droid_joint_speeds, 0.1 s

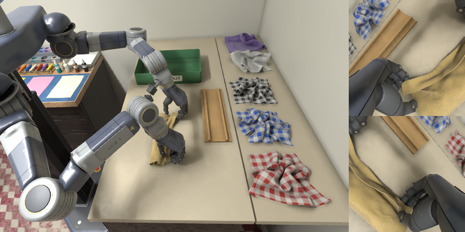R joints 45 75 -75 91 64 -87 30, 520 -192 25, -28 -6 -96, 94 20 -28, 16, tips 15 33 124, 21 63 125, 4 64 125, -12 59 122, -28 61 109. L joints 15 83 -82 80 65 -84 51, 528 9 25, -27 6 -96, -94 20 28, 32, tips 15 -23 124, 21 -71 125, 4 -70 125, -12 -71 122, -27 -73 109. Torso joints 566. Base. Camera 602 -637 641, -7 71 -70, 100 4 -7

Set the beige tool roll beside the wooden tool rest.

[0.08, -0.01, 0.01, 0.08, -0.04, 0.04, -0.03, 0.68, 0.000, -0.017, 0.000, 0.000, 0.024, 0.000, 0.000, 0.022, 0.000, 0.000, 0.036, 0.000, 0.000, 0.036, 0.000, 0.13, -0.02, 0.02, 0.15, -0.05, 0.06, 0.03, 0.65, 0.000, 0.000, 0.000, 0.000, 0.000, 0.000, 0.000, 0.000, 0.000, 0.000, 0.000, 0.000, 0.000, 0.000, 0.000, 0.000, 0.000, 0.000, 0.00]
